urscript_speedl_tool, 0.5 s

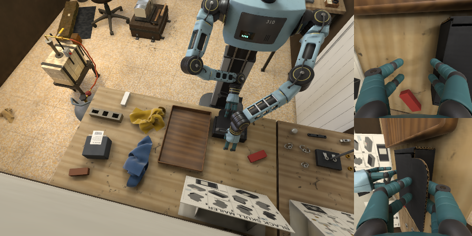R 297 989 519, -18 56 -81, 12 83 55, 3, tips 19 -9 127, 19 10 131, -19 10 131, -19 -9 128. L 274 993 349, -3 98 -17, 21 17 96, 52, tips 19 42 132, 19 -26 131, -19 -27 131, -19 42 132. Base. Camera 1054, -1 89 46, 100 1 0

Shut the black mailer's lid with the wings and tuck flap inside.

speedl(in_tool([-0.001, -0.058, -0.027, 0.33, 0.00, 0.00]), a=5) # right
rq_move(255) # right
set_thumb([0.000, 0.005, -0.002]) # right
set_index([0.000, 0.000, 0.000]) # right
set_middle([0.000, 0.000, 0.000]) # right
set_ring([0.000, 0.002, 0.000]) # right
speedl(in_tool([0.000, 0.000, 0.000, 0.00, 0.00, 0.00]), a=5) # left
rq_move(164) # left
set_thumb([0.000, -0.029, -0.002]) # left
set_index([0.000, 0.000, 0.000]) # left
set_middle([0.000, 0.000, 0.000]) # left
set_ring([0.000, -0.025, -0.002]) # left
set_base([0.000, 0.000, 0.000])
